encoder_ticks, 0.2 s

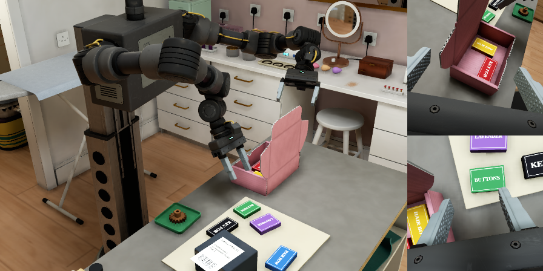R joints 107 15 -125 120 -70 -29 29, 536 -187 119, 51 -13 -85, -26 -97 0, 60. L joints 62 43 -44 90 -71 21 -130, 582 176 224, 10 -86 -50, -99 -12 0, 110. Torso joints 776. Base. Camera 1029 -1274 881, -44 77 -47, 88 48 -2
3266,2215,622,3419,1248,1718,2382,60,2755,2539,1544,3068,1244,2286,570,110,776,0,0,2048

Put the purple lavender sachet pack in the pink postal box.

3270,2282,609,3386,1266,1721,2320,80,2755,2539,1543,3066,1244,2286,569,110,777,0,0,2048
